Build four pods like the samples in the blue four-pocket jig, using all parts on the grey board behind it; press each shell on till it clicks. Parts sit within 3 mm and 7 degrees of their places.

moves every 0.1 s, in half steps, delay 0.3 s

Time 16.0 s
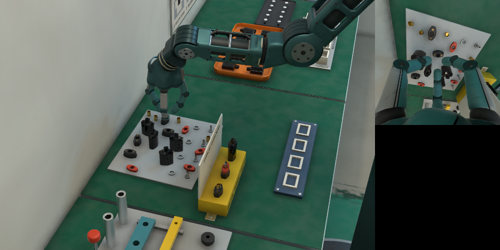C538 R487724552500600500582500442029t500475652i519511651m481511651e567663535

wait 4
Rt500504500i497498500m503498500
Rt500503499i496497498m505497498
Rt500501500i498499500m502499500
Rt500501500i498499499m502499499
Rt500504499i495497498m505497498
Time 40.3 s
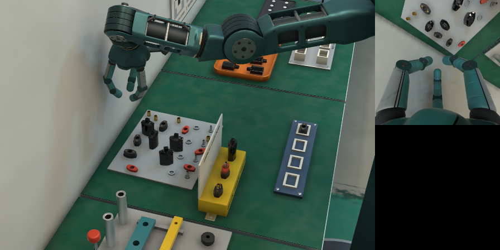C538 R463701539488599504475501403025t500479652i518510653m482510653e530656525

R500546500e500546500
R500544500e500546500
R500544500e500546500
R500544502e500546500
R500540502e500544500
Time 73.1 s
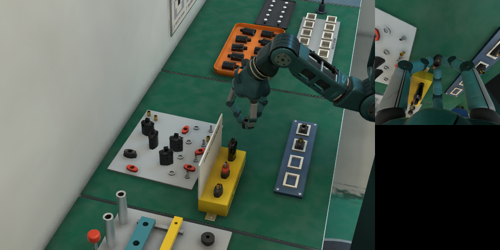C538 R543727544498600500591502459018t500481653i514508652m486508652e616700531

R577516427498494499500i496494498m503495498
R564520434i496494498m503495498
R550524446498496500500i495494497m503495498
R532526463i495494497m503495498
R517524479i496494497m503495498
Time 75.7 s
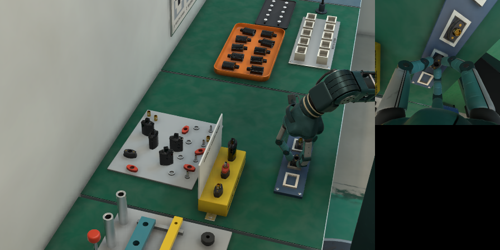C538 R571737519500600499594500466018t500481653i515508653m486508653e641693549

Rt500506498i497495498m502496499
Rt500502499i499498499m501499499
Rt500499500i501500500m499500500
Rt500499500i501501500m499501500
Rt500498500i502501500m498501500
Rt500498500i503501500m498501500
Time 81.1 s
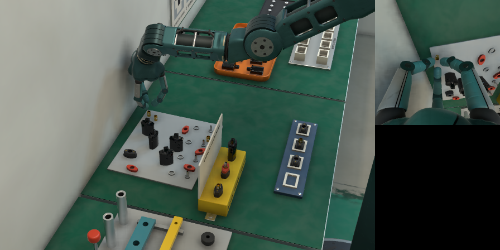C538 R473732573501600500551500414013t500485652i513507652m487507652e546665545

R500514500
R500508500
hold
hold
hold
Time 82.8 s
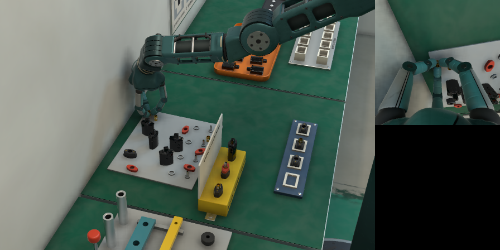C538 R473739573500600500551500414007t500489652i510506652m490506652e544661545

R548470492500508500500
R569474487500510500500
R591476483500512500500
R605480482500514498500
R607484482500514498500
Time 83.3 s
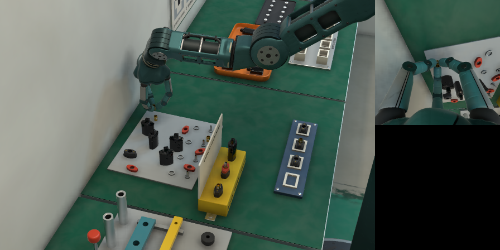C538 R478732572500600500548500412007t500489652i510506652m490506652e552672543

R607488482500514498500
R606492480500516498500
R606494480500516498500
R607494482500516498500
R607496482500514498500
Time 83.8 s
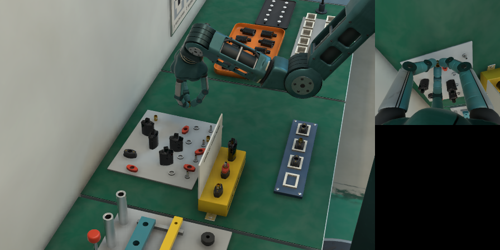C538 R507727567499600501536501407007t500489652i510506652m490506652e578692538

R607498482500514498500
R609500481499516496500
R607500482499516496500
R607502482500516498500
R607506482500516498500
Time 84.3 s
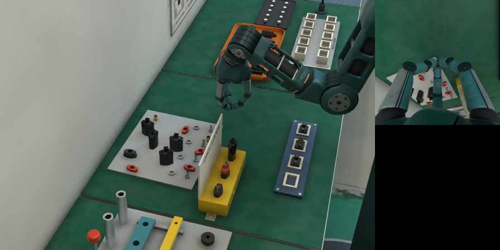C538 R536725561499600501523501403007t500489652i510506652m490506652e600699533

R605510482500514498500
R605512482500514498500
R595514484500514498500
R581518486500512500500
R557522490500508500500
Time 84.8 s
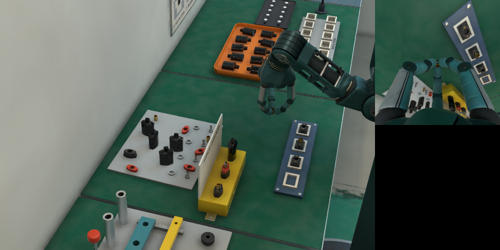C538 R561726557500600500510500401007t500489652i510506652m490506652e621700530

R533526494500504498500
R514520499
R504510499
hold
hold
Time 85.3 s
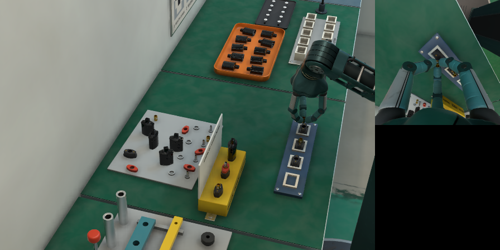C538 R580732554500600500501500400007t500489652i510506652m490506652e642695527

hold
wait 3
R500502500
R500506500
R500508500
R500508500
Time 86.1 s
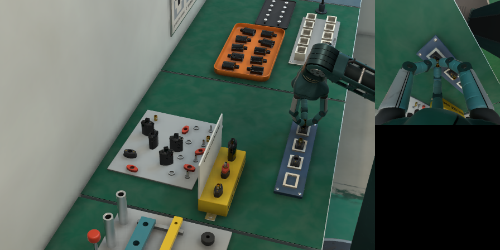C538 R580733553500600500501500400007t500489652i510506652m490506652e643695527

R500506500
R500504500
hold
hold
hold
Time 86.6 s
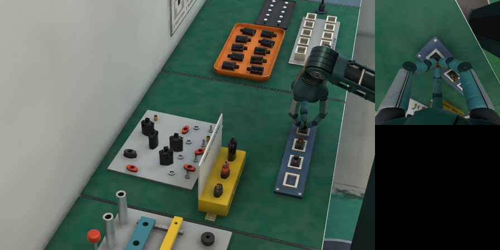C538 R580734553501600500501500400007t500489652i510506652m490506652e643695527

Rt500501500i499499499m501499499
Rt500501500i499500500m501500500
Rt500499500i501500500m499500500
Rt500498500i502501500m498501500
Rt500497500i502501500m498501500
Ri502501500m498501500
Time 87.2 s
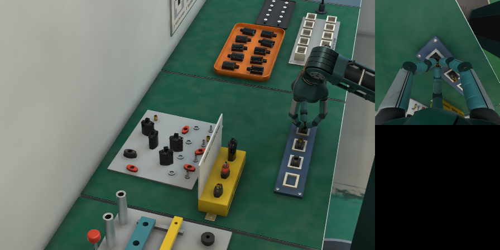C538 R580735553500600500501500400008t500488652i511506652m489506652e643695527

Rt500498500m498501500
Ri501501500
Rt500499500
hold
Rt500499500
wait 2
R498484500
R492472502t500497500i503502500m497502500
R470468505t500495500i505503500m495503500
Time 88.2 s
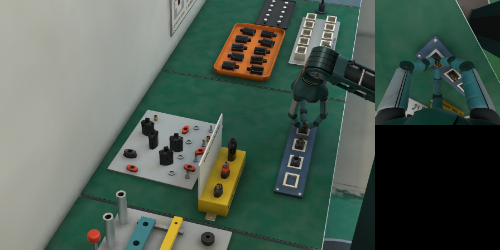C538 R580735553500600500501500400015t500484652i514508652m486508652e643695527

R445470510500498500500
R420472512500494500500
R406474511500494500500
R401476508500494500500
R400476504500494500500
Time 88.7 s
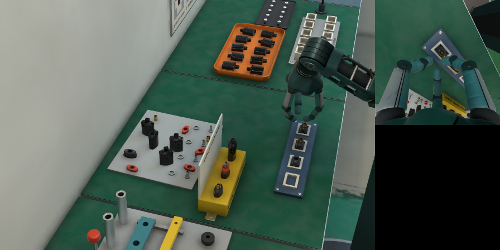C538 R574728555500600500502500400024t500480652i517510652m483510652e634698528

R400476502500494500500
R399476499498494500500
R398478495499494502500
R399478490500494502500
R402478485500492502500
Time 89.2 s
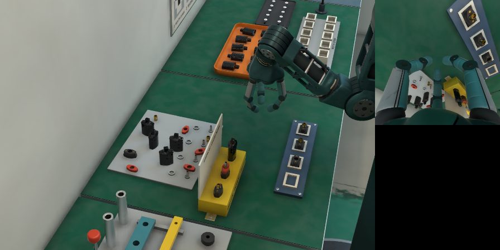C538 R546721557501600500508500400026t500479652i519511652m481511652e599699533

R401476484500492502500
R402476479500494502500
R403474475500494500500
R404474472500494500500
R403474469499494502500
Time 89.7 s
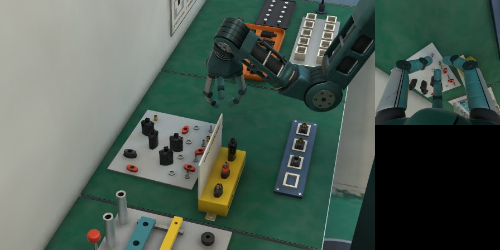C538 R519715553500600500514500401026t500479652i519511652m481511652e575691533

R406474464499494502500
R408472461500494502500
R411468458500494502500
R413466456500494502500
R417464455500494502500
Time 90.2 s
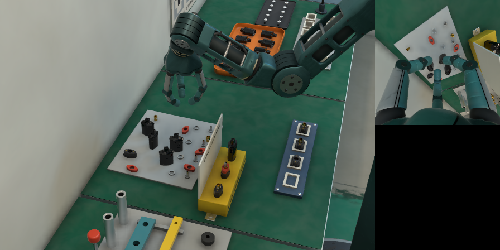C538 R496709546501600500519499402026t500479652i519511652m481511652e558680530

R422462453499494502500
R434460459499496502500
R449458468500496502500
R468464479
R485470489
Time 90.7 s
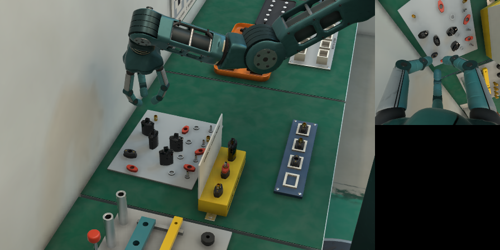C538 R473700534501600500525500403026t500479652i519511652m481511652e541658524

R495484497
R500494500
hold
hold
hold
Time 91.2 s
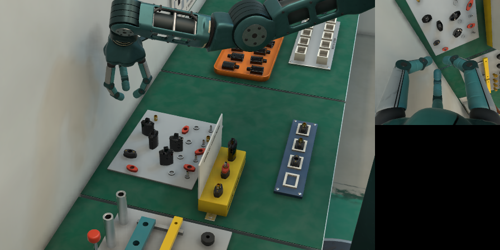C538 R465692529500600500526500404026t500479652i519511652m481511652e534644521

R500508500e500508500
R500520500e500520500
R500534500e500534500
R500546500e500544502
R500556500e502548501
R500550500e500546502
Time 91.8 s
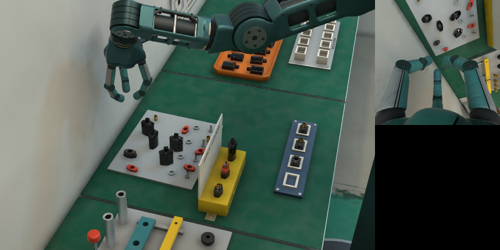C538 R465694529500600500526500404026t500479652i519511652m481511652e534646521

R500546500e500544502
R500544500e500544502
R500542500e500544502
R500542500e500546502
R500544500e500546502
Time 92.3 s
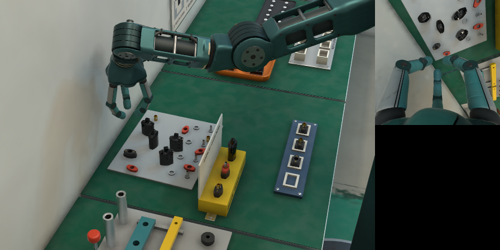C538 R465708529500600500526500404026t500479652i519511652m481511652e534660521

R500546500e500546502
R500544500e500546502
R500534500e500544500
R500522500e500532500
Re500512502
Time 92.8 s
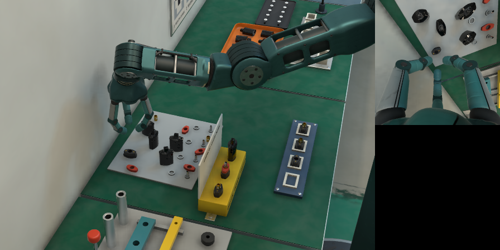C538 R465719529500600500526500404026t500479652i519511652m481511652e534670521

hold
hold
R502502501
hold
R500502500
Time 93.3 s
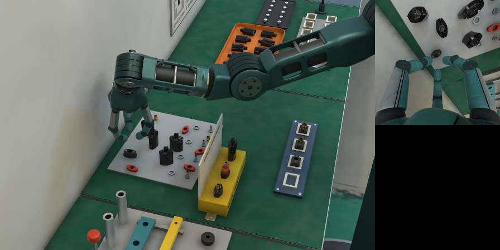C538 R464724529500600500526500404026t500479652i519511652m481511652e534676520

R500508498
R501516498
R502524500
R500532500
R500538500
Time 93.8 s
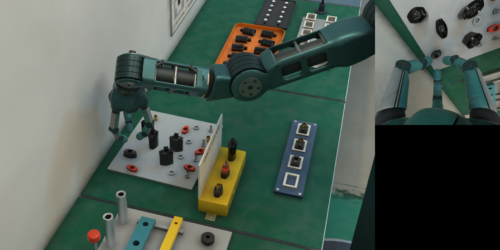C538 R465725529500600500526500404026t500479652i519511652m481511652e534677520

R500540500
R500538500
R500530500
R500522500
R500514500
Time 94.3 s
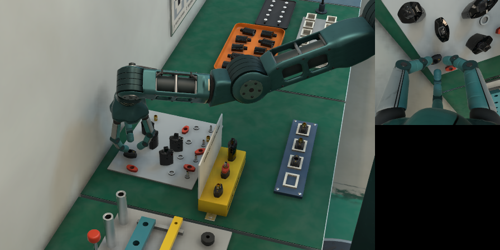C538 R465733529500600500526500404026t500479652i519511652m481511652e535678520

hold
hold
Ri499500500
Rt500504500i496498500m504498500
hold
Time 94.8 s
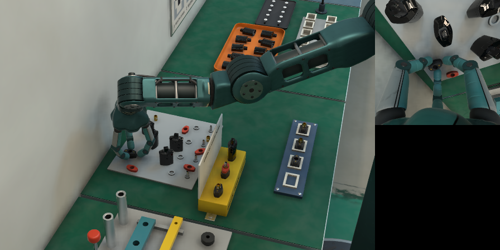C538 R465739529500600500526500404026t500479652i519511652m481511652e535678520

Rt500504500i496498500m504498500
Rt500499500i496497500m499500500
Ri496497500
Rt500501499i499499499m502499499
Rt500506498i496497497m507496497
Rt500507497i495497496m509495496
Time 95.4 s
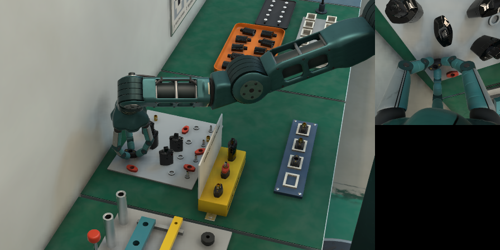C538 R465739529500600500526500404020t500481653i514508653m483510653e535678520

Rt500506498
Rm507496497
Ri496498498
hold
hold
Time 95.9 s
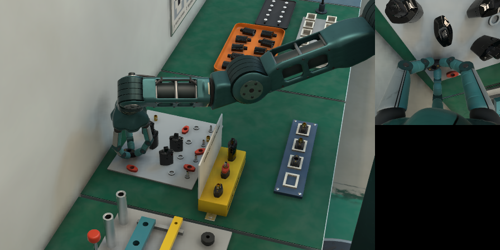C538 R465739529500600500526500404016t500483652i511507651m485509652e535678520

R500498500
R500490500e500488500
R500474500e500474500
R500458500e500464500
R502450500e500462502
R502452500i497498499e500460502
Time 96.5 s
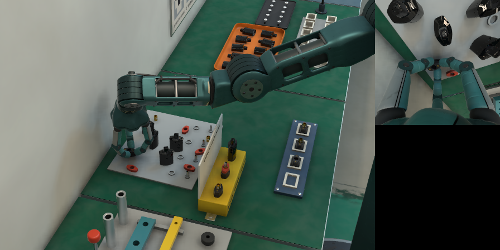C538 R465737529500600500526500404016t500483652i511507651m485509652e535678520

R500456500e500458500
R500460500e500460500
R500462500e500460500
R500460500e500460502
R500462500e500460502
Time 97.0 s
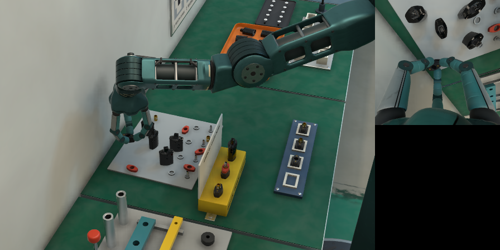C538 R465725529500600500526500404016t500483652i512507651m485509652e535667520

R500464500e500460502
R502472501e500460502
hold
R500498500
R500500500
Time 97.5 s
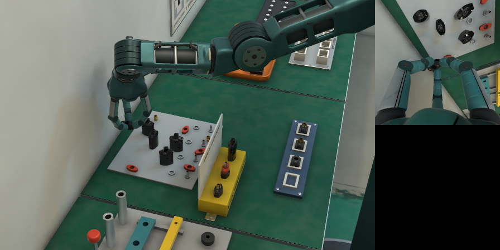C538 R465715529500600500526500404016t500483652i512507651m485509652e535657520

hold
hold
R501484498
R502464493500498500500
R507448480500494500500
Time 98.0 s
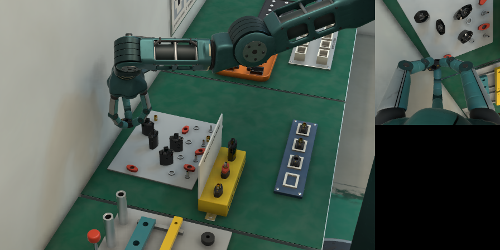C538 R465714529500600500526500404016t500483652i512507651m485509652e535654520

R515440461500490498500
R526442438500484498500
R533450418500478500500
R541464407498474500500
R546474404498472499500
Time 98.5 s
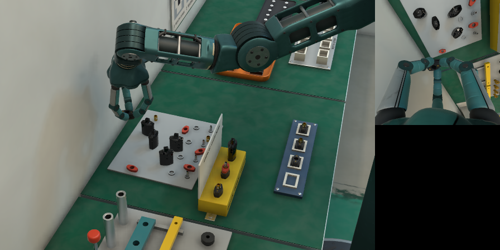C538 R467702523500600500532500405016t500483652i512507651m485509652e536656518

R553484406500470498500
R558492409500468500500
R563500414500466500500
R568506419498464499500
R571510431498462499500
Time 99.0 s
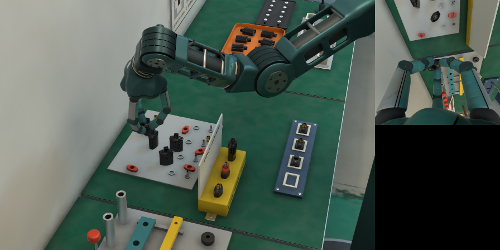C538 R479695498500600499555500416016t500483652i512507651m485509652e543664506

R576516442498462500500
R580520455500462500500
R582524467500462498500
R583526479498464499500t500506498i498499499m508496497
R586530491498464500500
